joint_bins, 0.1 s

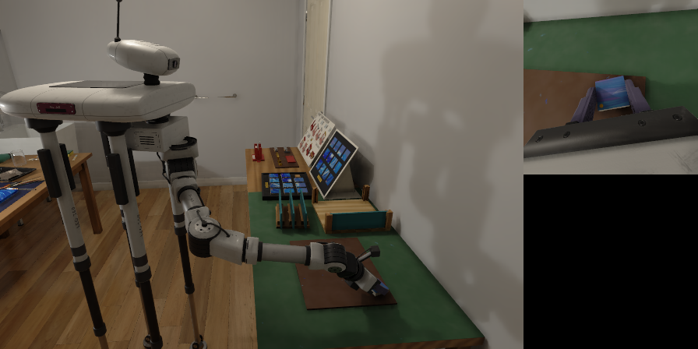R joints 61 77 -91 71 -75 42 -37, 938 -160 31, 61 43 -66, 57 -82 0, 49. Torso joints 671. Base. Camera 781 -1005 725, -21 90 -38, 97 22 -2

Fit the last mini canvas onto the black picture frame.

131 137 126 141 124 126 146 91 128 128 128 128
